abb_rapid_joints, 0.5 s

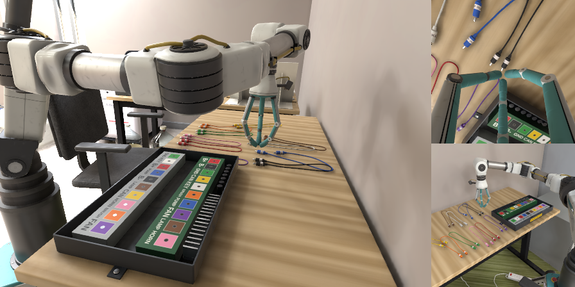R joints 103 54 -76 82 -94 102 -26, 640 -312 75, 0 0 -100, -61 -79 0, 7, tips 0 -9 199, 9 5 199, -9 5 199. Torso joints 152. Base. Camera 186 -887 346, 44 82 -36, 89 -46 2
MoveAbsJ [102.7,54.4,-75.6,82.0,-93.7,101.7,-25.6], vmax, fine, tool0;
g_MoveTo 6.7;
Set_thumb [0.0,-9.3,199.1];
Set_index [8.8,4.7,199.3];
Set_middle [-8.8,4.7,199.3];
Set_torso [152.4];
Set_base [0.0,0.0,0.0];

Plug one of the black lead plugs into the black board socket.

MoveAbsJ [98.7,51.5,-76.6,79.2,-96.3,96.7,-18.1], vmax, fine, tool0;
g_MoveTo 6.9;
Set_thumb [0.0,-9.5,199.2];
Set_index [9.1,4.6,199.2];
Set_middle [-9.0,4.6,199.2];
Set_base [-0.1,0.0,0.0];
